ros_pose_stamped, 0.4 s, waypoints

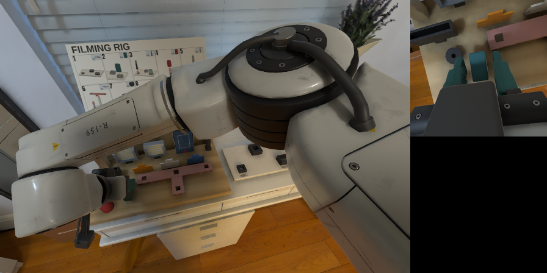R 730 449 844, 55 11 -83, 21 -98 1, 42. Base. Head 4 44. Camera 524 201 1253, 71 5 -70, 7 -100 0
pose: {position: {x: 0.7304, y: 0.4486, z: 0.8439}, orientation: {x: -0.950, y: -0.102, z: -0.294, w: 0.028}}
gripper: {position: 0.0420}
base: {forward: 0.0000, left: 0.0000, turn_left: 0.000}
head: {pan: 0.067, tilt: 0.772}

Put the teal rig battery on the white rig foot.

pose: {position: {x: 0.7301, y: 0.4478, z: 0.8440}, orientation: {x: -0.950, y: -0.102, z: -0.294, w: 0.028}}
gripper: {position: 0.0026}
head: {pan: 0.068, tilt: 0.772}
